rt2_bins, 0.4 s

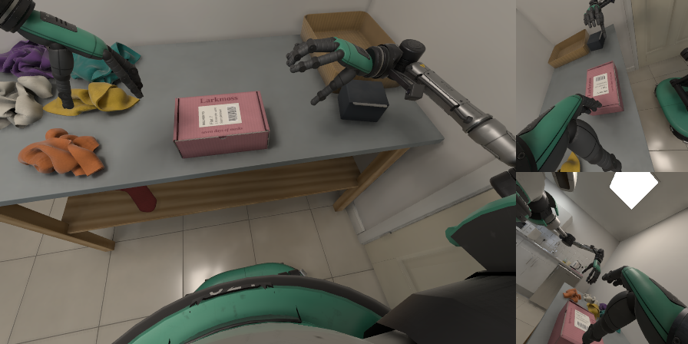R 482 -202 991, 3 82 -57, 2 57 82, 96, tips 15 -12 123, 21 104 125, 4 107 125, -13 107 122, -28 104 102. L 504 203 999, -16 13 -98, -33 93 18, 96, tips 15 12 123, 21 -106 124, 4 -106 125, -13 -107 122, -28 -104 102. Base. Camera 122 -15 1284, 49 -12 -86, -20 -98 2

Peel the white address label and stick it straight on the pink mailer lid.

1 128 128 128 128 128 128 0 128 128 128 128 128 128 128 128 128 128 128 128 128 128 128 128 128 128 128 128 128 0 128 128 128 128 128 128 128 128 128 128 128 128 128 128 128 128 128 128
